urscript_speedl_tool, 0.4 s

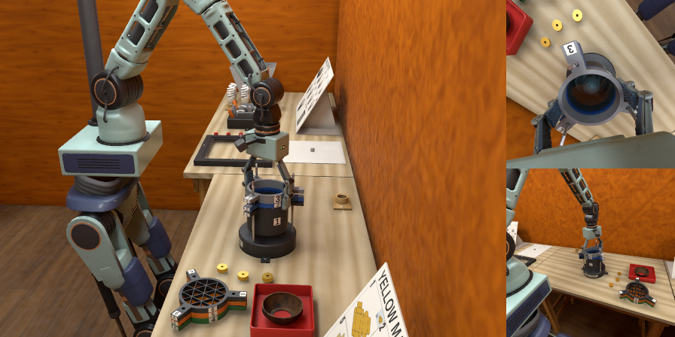R 32 579 1166, 0 100 0, -79 0 62, 107. Base. Camera 718, 0 39 92, 100 1 0

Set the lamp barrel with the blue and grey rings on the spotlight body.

speedl(in_tool([-0.001, 0.000, 0.038, 0.00, 0.00, 0.00]), a=5)
rq_move(75)
set_base([0.000, 0.000, 0.000])
